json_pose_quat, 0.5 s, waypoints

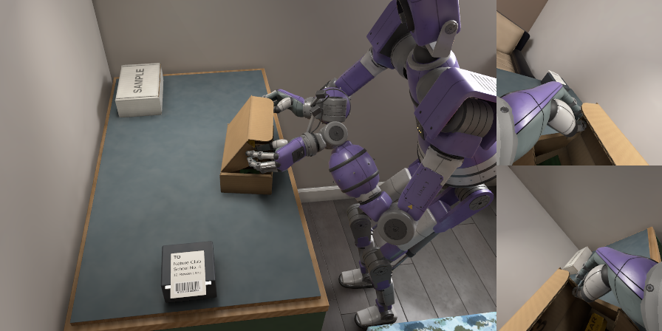R 506 -105 1023, 94 22 -24, 25 -96 9, 2, tips 14 37 124, 20 56 125, 4 53 126, -12 50 121. L 550 85 1025, 89 -39 -23, -41 -91 -7, 5, tips 15 -39 124, 20 -56 127, 4 -62 124, -12 -51 121. Base. Camera 664 938 1796, -9 -72 -69, -99 12 0
{"right": {"position": [0.506, -0.105, 1.023], "rotation": [0.043, -0.778, -0.125, -0.614], "gripper": 0.002, "thumb": [0.014, 0.037, 0.124], "index": [0.020, 0.056, 0.125], "middle": [0.004, 0.053, 0.126], "ring": [-0.012, 0.050, 0.121]}, "left": {"position": [0.550, 0.085, 1.025], "rotation": [0.105, 0.763, -0.186, 0.610], "gripper": 0.005, "thumb": [0.015, -0.039, 0.124], "index": [0.020, -0.056, 0.127], "middle": [0.004, -0.062, 0.124], "ring": [-0.012, -0.051, 0.121]}, "base": [0.000, 0.000, 0.000]}

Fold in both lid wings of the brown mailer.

{"right": {"position": [0.497, -0.100, 0.998], "rotation": [0.040, -0.756, -0.137, -0.639], "gripper": 0.000, "thumb": [0.014, 0.048, 0.120], "index": [0.020, 0.046, 0.122], "middle": [0.004, 0.047, 0.123]}, "left": {"position": [0.540, 0.083, 1.004], "rotation": [0.102, 0.743, -0.192, 0.633], "gripper": 0.000, "thumb": [0.015, -0.047, 0.121], "index": [0.020, -0.041, 0.121], "ring": [-0.012, -0.051, 0.120]}}
